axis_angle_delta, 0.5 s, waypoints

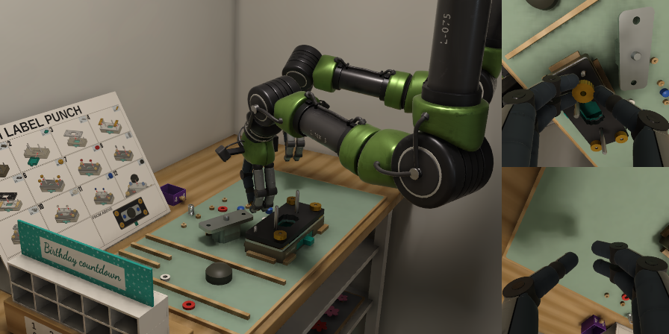R 524 -231 112, 0 1 -100, -65 76 0, 15, tips 0 -17 145, 12 15 146, -12 16 146. L 446 65 117, 0 0 -100, 82 -57 0, 15, tips 0 17 145, 12 -15 146, -12 -16 147. Base. Camera -110 1019 630, 48 -80 -37, -85 -52 2

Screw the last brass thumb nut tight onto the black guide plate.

right position: 0.0 0.0 0.0; rotation: -0.84 0.02 -0.54 0.4; gripper: 1.6; thumb: 0.0 0.0 0.0; index: 0.0 0.0 0.0; middle: 0.0 0.0 0.0
left position: -0.1 0.1 -1.5; rotation: 0.12 0.94 -0.33 1.0; gripper: 0.0; thumb: 0.0 -1.2 -0.5; index: 0.0 0.8 -0.3; middle: 0.0 1.1 -0.4
base: 0.0 0.0 0.0
